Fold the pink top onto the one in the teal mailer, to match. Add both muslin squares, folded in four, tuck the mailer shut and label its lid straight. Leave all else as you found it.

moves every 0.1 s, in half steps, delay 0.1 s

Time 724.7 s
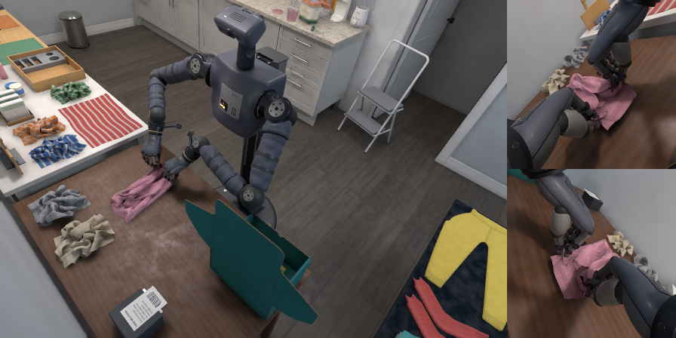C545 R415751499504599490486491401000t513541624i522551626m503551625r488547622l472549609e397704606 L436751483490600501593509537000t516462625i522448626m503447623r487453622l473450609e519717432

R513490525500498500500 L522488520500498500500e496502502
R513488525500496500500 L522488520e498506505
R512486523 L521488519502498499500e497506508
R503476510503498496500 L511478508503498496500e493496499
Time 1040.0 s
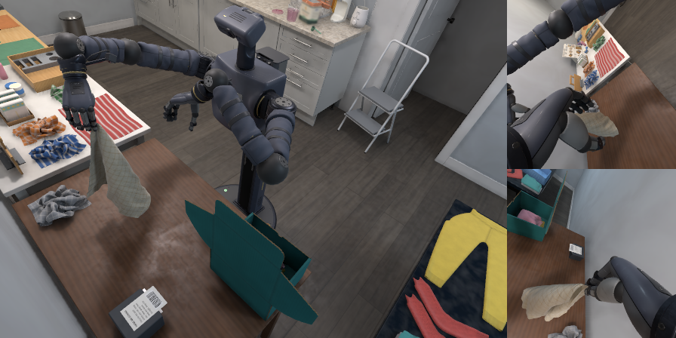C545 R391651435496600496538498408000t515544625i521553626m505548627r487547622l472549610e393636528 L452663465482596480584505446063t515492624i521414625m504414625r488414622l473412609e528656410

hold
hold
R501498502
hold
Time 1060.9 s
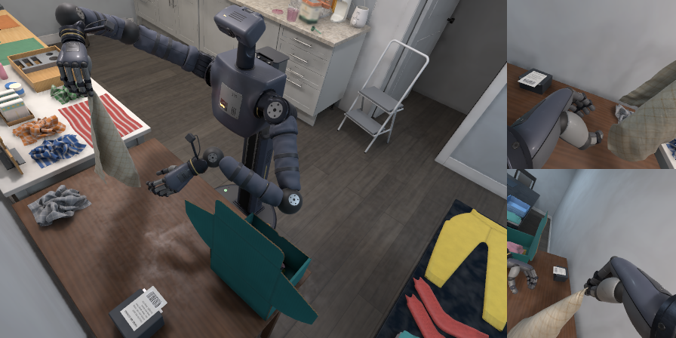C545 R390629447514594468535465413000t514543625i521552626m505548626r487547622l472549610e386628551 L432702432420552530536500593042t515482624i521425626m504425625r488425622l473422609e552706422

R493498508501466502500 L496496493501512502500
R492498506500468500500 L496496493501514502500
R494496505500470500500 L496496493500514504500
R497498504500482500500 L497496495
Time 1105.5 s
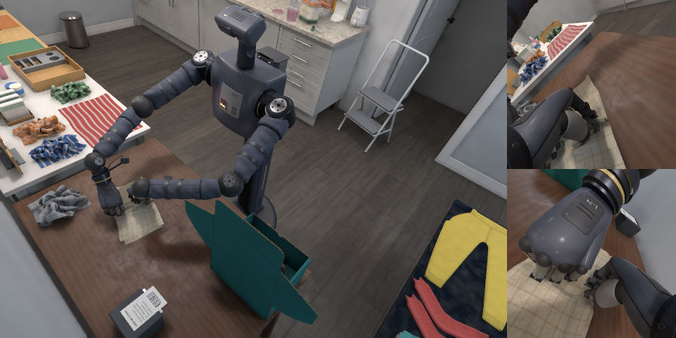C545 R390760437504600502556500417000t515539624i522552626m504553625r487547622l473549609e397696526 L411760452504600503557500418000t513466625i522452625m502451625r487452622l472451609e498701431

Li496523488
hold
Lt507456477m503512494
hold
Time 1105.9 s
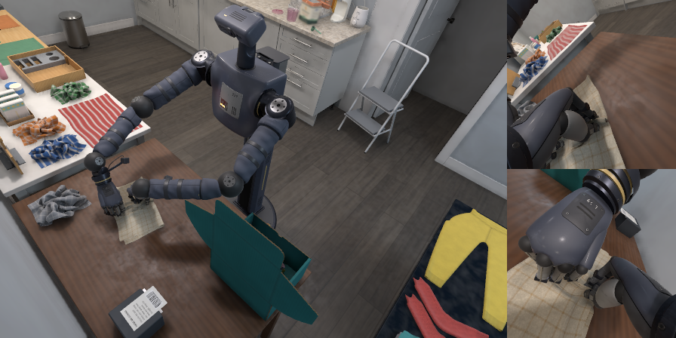C545 R390760437504600502556500417000t515539624i522552626m504553625r487547622l473549609e397696526 L411760452504600503557500418000t514466625i522452625m503450625r487452622l472451609e498701431

hold
Lt507456476
L504512498m499513493
hold
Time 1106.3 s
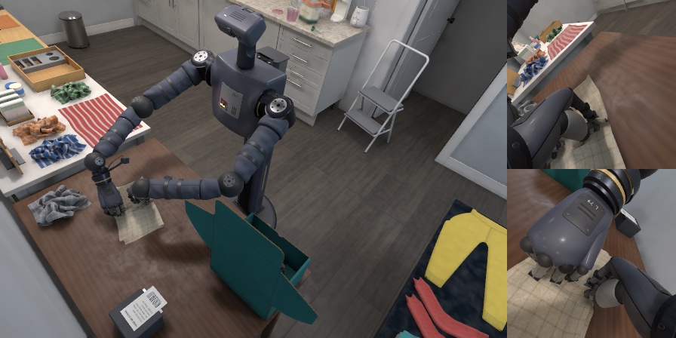C545 R390760437504600502556500417000t515539624i522552626m504553625r487547622l473549609e397696526 L411760452504600503557500418000t514466625i522452625m506450626r487452622l472451609e498701431

hold
hold
R500512500
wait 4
R500492500 L501494497
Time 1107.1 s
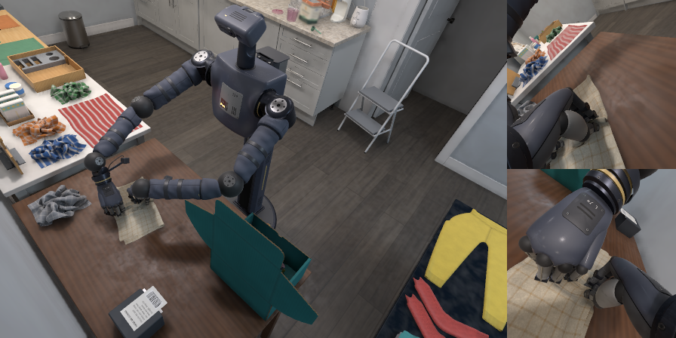C545 R390760437504600502556500417000t515539624i522552626m504553625r487547622l473549609e397696526 L411760452504600503557500418000t513466625i522452625m502451625r487452622l472451609e498701431

R500474500 L503476496
R497460499 L501462497
R500454500500498500500t506539477 L502456499
R500454500 L501454502
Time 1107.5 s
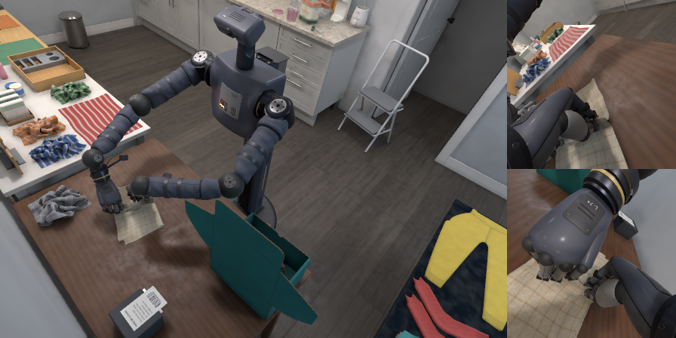C545 R390753437504600503557500418000t515540624i522552626m504553625r487547622l473549609e395693528 L412753452505600503557500418000t513465625i522452625m502451625r487452622l472451609e499698429

R498454501 L501454502501500497500
R501446502502500499500 L503448501
R503436501 L504436500
R504432504500502500500 L508432503500502500500
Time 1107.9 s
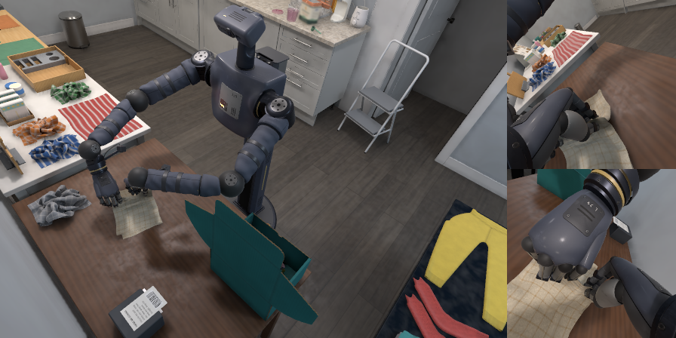C545 R390743437504600503557501418000t515541624i522552626m504553625r487547622l473549609e393690529 L412743452506600503557499418000t513465625i522452625m502451625r487452622l472451609e499695427

R504430504e480466514 L506430504e503466483
R504430504500502500500 L506432504500502500500e501464484
R503432505 L505432502500502500500e500466487
R504432504 L505432502
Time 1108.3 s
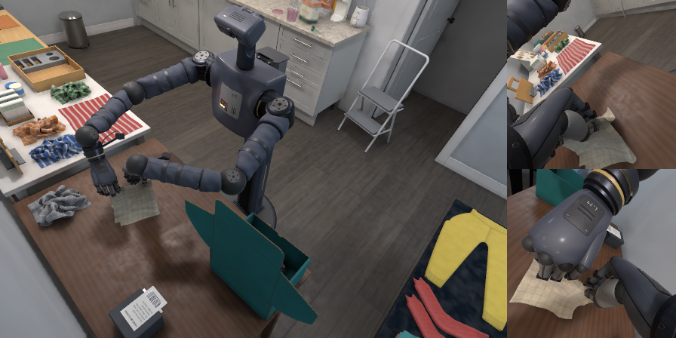C545 R391726438504600503556501417000t515541624i522552626m504553625r487547622l473549609e388682532 L413726452505600503555499417000t513465625i522452625m502451625r487452622l472451609e499686423

R506432504500504500500 L509432504502502499500
R518436509498508501500 L523436506500508500500
R530440516499512503500 L535440507499512503500
R537442520498514505500 L541442506499514503500
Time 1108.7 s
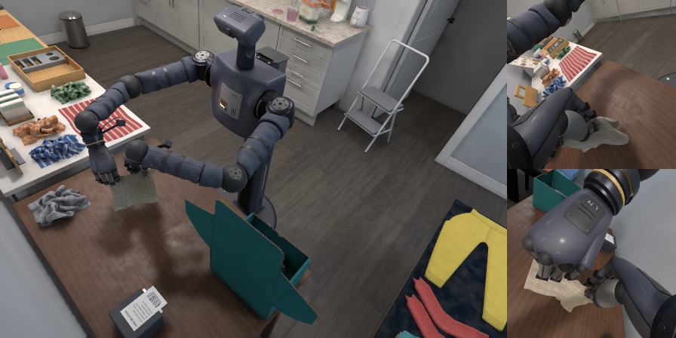C545 R395712440503600502551501414000t514541624i522552626m504553625r487547622l473549609e385676536 L418712453504600502551500414000t513465625i522452625m502451626r487452622l472451609e501681420

R538442517498514505500 L543442505498514501500
R538444517497512504500e487466522 L543444505498514501500
R536444518497512504500 L541444506501514502500
R537444520498514505500 L542444508501514502500
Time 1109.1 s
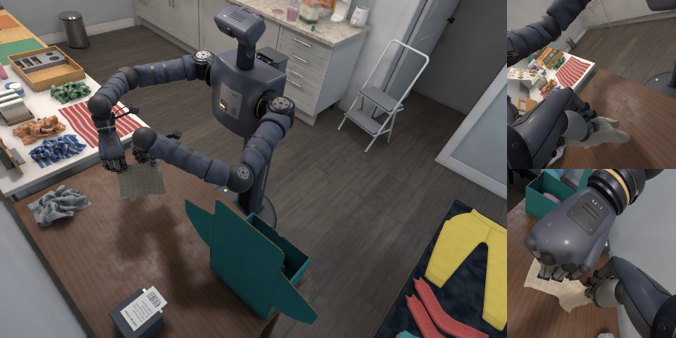C545 R403699444499600500542501409000t514541624i522552626m504553625r487547622l473549609e382669541 L427700454503600501542500409000t513465625i522452625m502451626r487452622l472451609e505676417

R538444517498514505500 L542444508498514501500e519474488
R536442518497514504500 L543442505498514501500e521470487
R533446517497512504500 L539446507500512500500
R521468510499508503500 L524466503500508500500
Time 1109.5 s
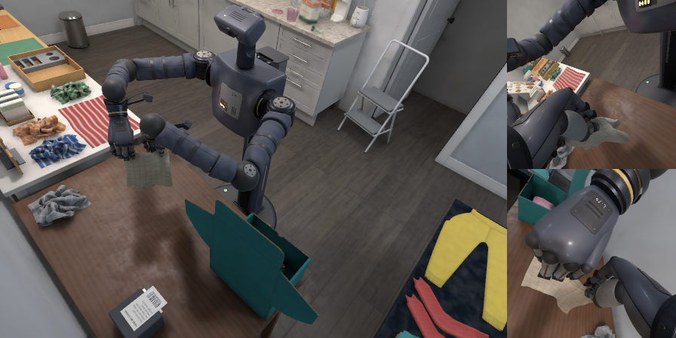C545 R411687448496600499532500405000t514541624i522553626m504553625r487547622l473549609e381663543 L436688456501600500532500405000t513465625i522452625m502451626r487452623l472451609e509671415

hold
R497500499
hold
hold
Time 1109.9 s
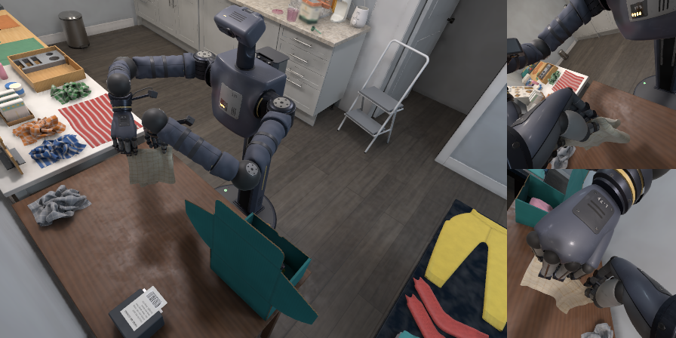C545 R411686448495600499531500405000t514541624i522552626m504553625r487547622l473549609e381662543 L436686456501600500531500405000t513465625i522452625m502451626r487452623l472451609e509670415

R520498512499502503500 L522498512499502503500
R539496523498506505500 L541494520499504503500
R546494528498508505500 L550492524499506503500
R546494528500506504500 L548492525500508504500
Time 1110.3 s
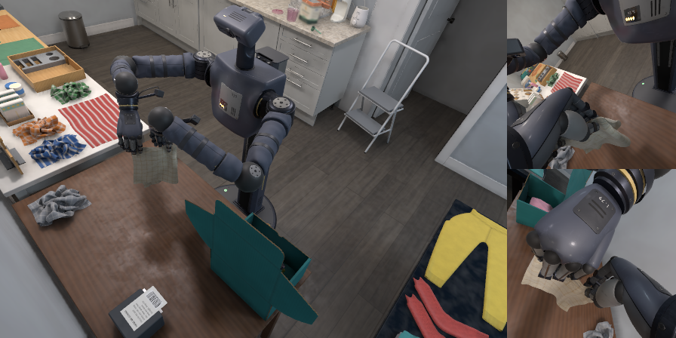C545 R418685452493600498528500404000t514541624i522553626m504553625r487547622l473549609e380660544 L443685459500600499528499404000t514465625i522452625m502451626r487452623l472451609e513671413

R544496529500506504500 L546494524501508502500
R544496529498508505500 L545496522501506502500
R543494528498508505500e503480501 L547494521499506503500e536498491
R540494527500506504500 L544494520499506503500
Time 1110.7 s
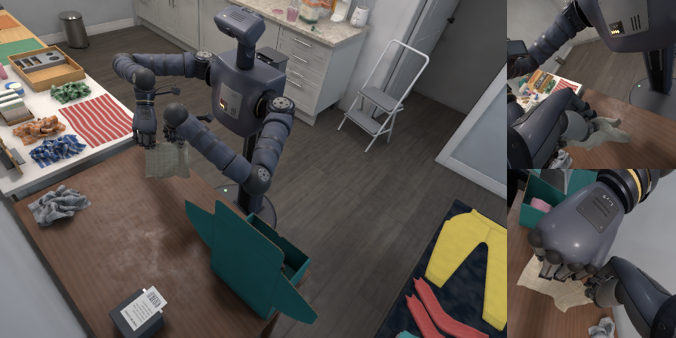C545 R427684458489599497522500403000t514541624i522553626m504553625r487547622l473549609e381657545 L453684464497600499523500403000t514465625i522452625m502451626r487452623l472451609e520672411

R527498518 L529496512
hold
R497502499500500500500 L498500501
hold
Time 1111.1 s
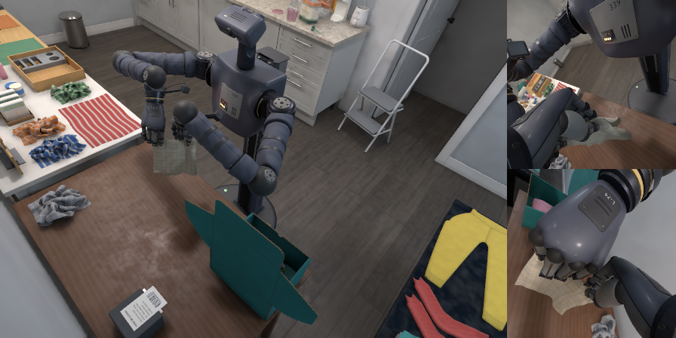C545 R431683460488599498521500402000t514541624i522553626m504553625r487547622l473549609e381656544 L456684466497600499521500402000t514465625i522452625m502451626r487451623l472451609e522672411

R498500501
B501500506
B501500517
B502500531
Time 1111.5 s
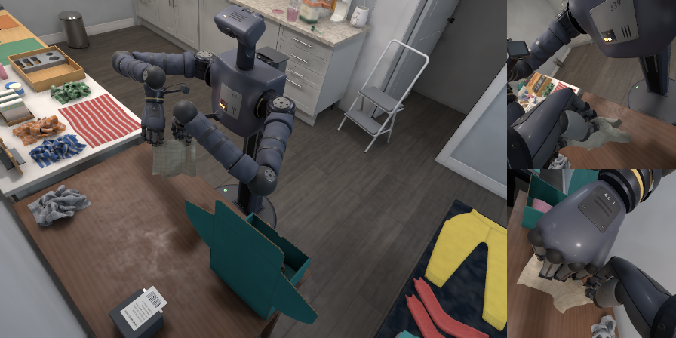C545 R432683459488599497523500403000t514541624i522553626m504553625r487547622l473549609e381656542 L458683465497600499523500403000t514465625i522452625m502451626r487451623l472451609e524672411

R500502496 L503500496 B504500542
R503500496 L504500496 B505500552
B505500560
B506500568
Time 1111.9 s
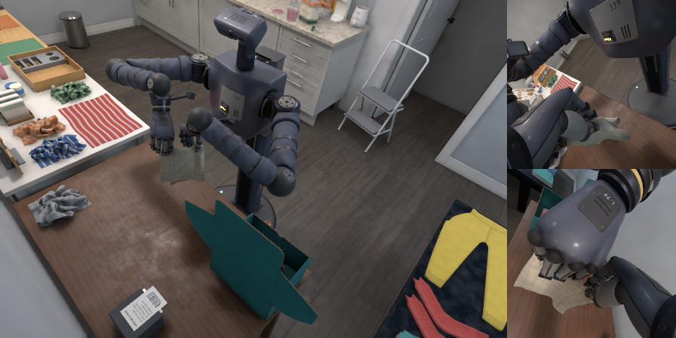C545 R442683448489599496535500406000t514541624i522553626m504553625r487547622l473549609e381656527 L467684457497600499535500406000t514465625i522452625m502451626r487451623l472451609e537672412

R500500500 B507500573
B507500576
R501502497 B506501577
B506501577
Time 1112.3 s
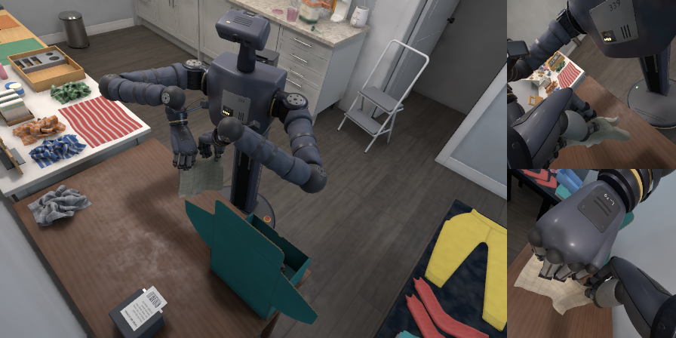C545 R466683431490599493557500418000t514541624i522552626m504553625r487547622l473549609e388656489 L488684446497600498557500418000t514465625i522452625m502451626r487451623l472451609e570672421

B506501573
B506500568
B506500561
R496500500 B505500553
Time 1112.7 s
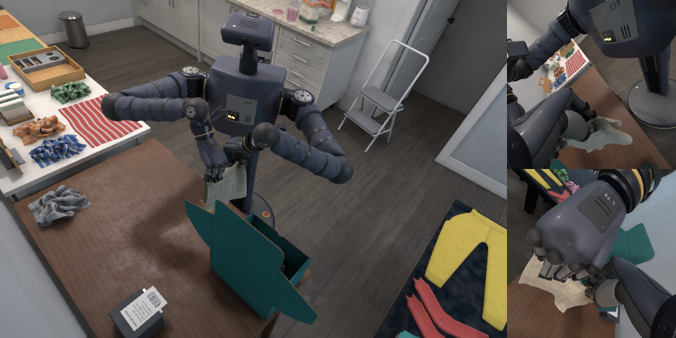C545 R489683422491599491573500432000t514542624i522552626m504553625r487547622l473549609e400656463 L507684441498600498573500432000t514465625i522452625m502451626r487451623l472451609e592672434

B504500543
B503500532
B502500520
R496500500 B501500509
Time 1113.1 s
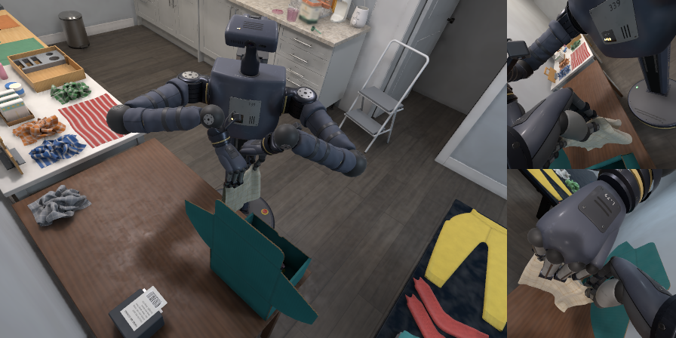C545 R501683419492599490580500439000t514542624i522552626m503553625r487547622l473549609e408656451 L517684440498600497580500440000t513465625i522452625m502451626r487451623l472451609e602672441

R493500499 L496500500
hold
hold
hold
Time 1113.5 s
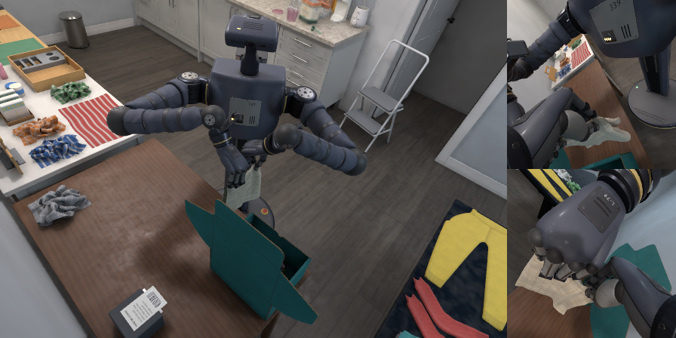C545 R501683419493599490580500440000t514542624i522552626m503553625r487547622l473549609e408656450 L517684440498600497580500440000t513465625i522452625m502451626r487451623l472451609e602672442

hold
R501500497 L503500496
R505502475500502500500 L507500474500502500500
R511504452498504501500 L513502451500504500500
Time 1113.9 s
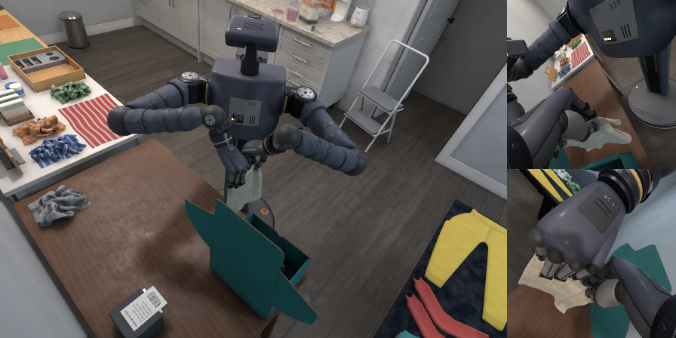C545 R501683419493599490580500440000t514542623i522552626m503553625r487547622l473549609e408656450 L517684439498600497580500440000t513465625i522452625m502451626r487451623l472451609e602672442

R515506441 L519504439
R516506438498502501500 L519504436498504501500
R514504439498504501500 L518502437
R512504440498504501500 L519502439497504499500
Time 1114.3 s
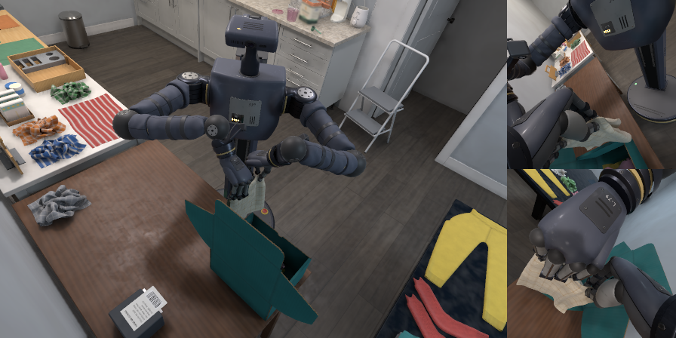C545 R504684406492599490578500438000t514542623i522552626m503553625r487547622l473549609e413657447 L521684427497600497578500437000t513465625i522452625m502451626r487451623l472451609e601672441

R513504442496504502500 L519502439
R515506441496504502500 L518502437500504500500
R514504439498504501500 L519504436498504501500
R514504444498504501500e532494488 L518504442498504501500e487486493
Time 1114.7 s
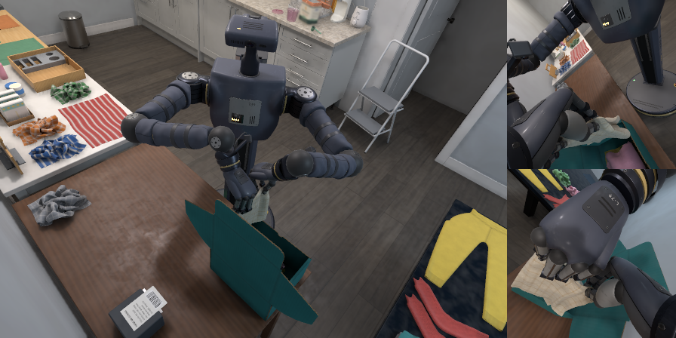C545 R508685392490599489576500435000t514542623i522552626m503553625r487547622l473549609e423657443 L525685412497600497576500435000t513465625i522452625m502451626r487451623l472451609e597671439

R507502465 L511502463
R501500488
L500498500
hold
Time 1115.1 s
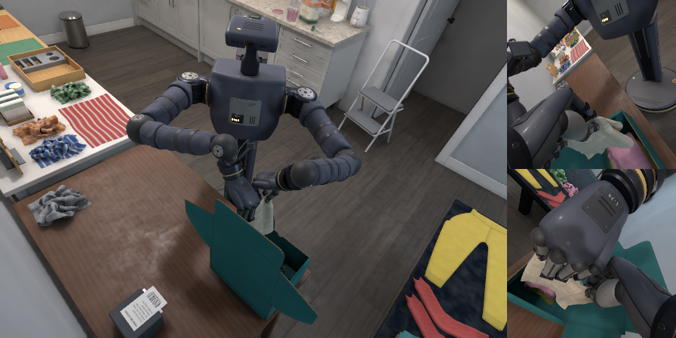C545 R509685388490599489575500434000t514542623i522552626m503553625r487547622l473549609e425656442 L526685407497600497575500434000t513465625i522452625m502451626r487451623l472451609e595670438

hold
hold
hold
hold
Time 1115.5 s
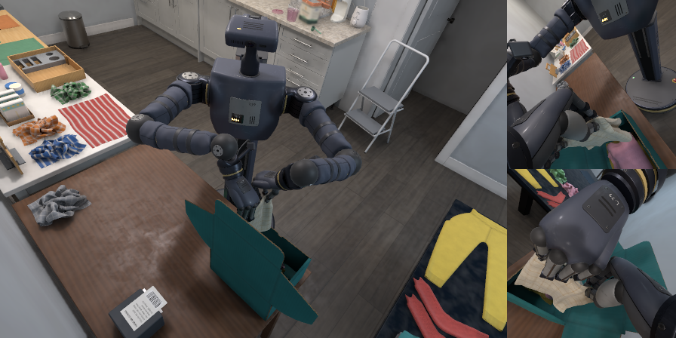C545 R509685387490599488575500434000t514542623i522552626m503553625r487547622l473549609e425656442 L526685407497600496575500434000t514465625i522452625m502451626r487451623l472451609e595669438

hold
hold
hold
hold
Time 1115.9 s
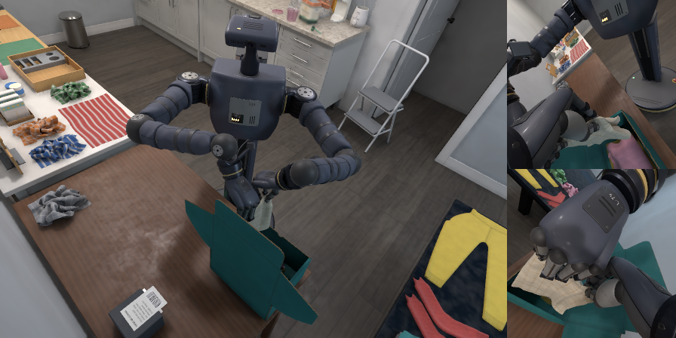C545 R509685388490599488575500434000t514542623i522552626m503553625r487547622l473549609e425656442 L526685407497600496575500434000t514465625i522452625m502451626r487451623l472451609e595669438

hold
hold
hold
hold
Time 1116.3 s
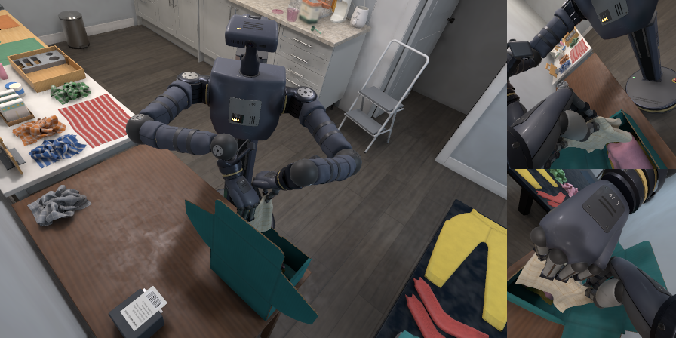C545 R509685388490599488575500434000t514542623i522552626m503553625r487547622l473549609e425656442 L526685407497600496575500434000t514465625i522452625m502451626r487451623l472451609e595669438

hold
hold
hold
hold
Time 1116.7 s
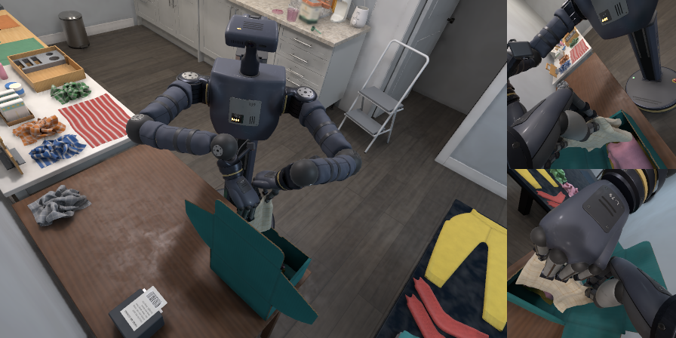C545 R509685388490599488575500434000t514542623i522552626m503553625r487547622l473549609e425656442 L526685407497600496575500434000t514465625i522452625m502451626r487451623l472451609e595669438

hold
hold
hold
hold
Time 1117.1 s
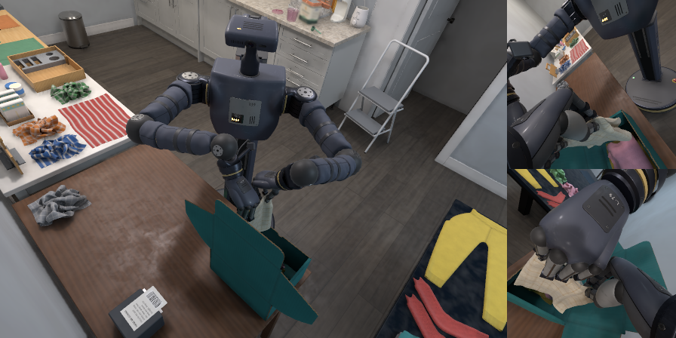C545 R509685388490599488575500434000t514542623i522552626m503553625r487547622l473549609e425656442 L526685407497600496575500434000t514465625i522452625m502451626r487451623l472451609e595669438

hold
hold
hold
hold
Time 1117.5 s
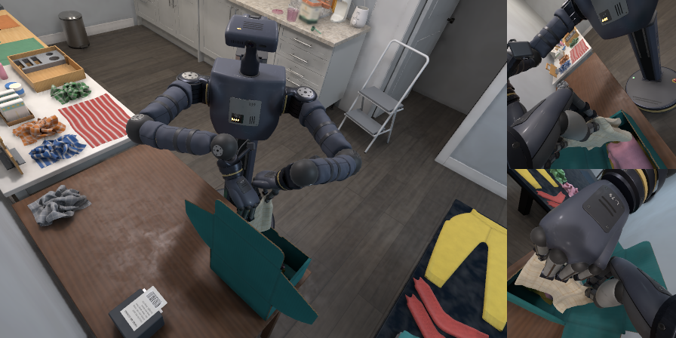C545 R509685388490599488575500434000t514542623i522552626m503553625r487547622l473549609e425656442 L526685407497600496575500434000t514465625i522452625m502451626r487451623l472451609e595669438

hold
R496524502 L498522501
R495546503 L497544504
R493556504 L496554502501498497500
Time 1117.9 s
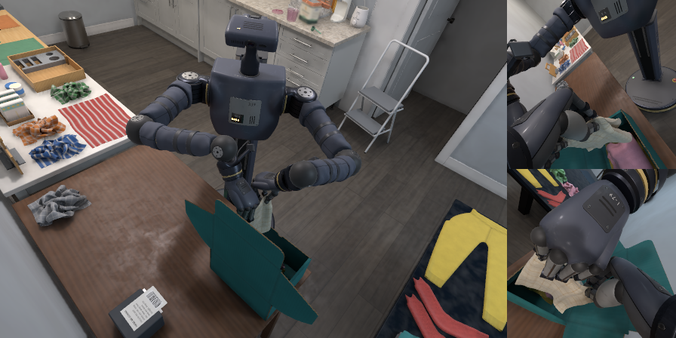C545 R509690388490599488575500434000t514542623i522552626m503553625r487547622l473549609e424659443 L526690408497600496575500434000t514465625i522452625m502451626r487451623l472451609e596672438

R493556504498498501500 L496554502
R490552507 L492550506501500497500
R489548510500500500500 L491546509
R487546509 L490544512
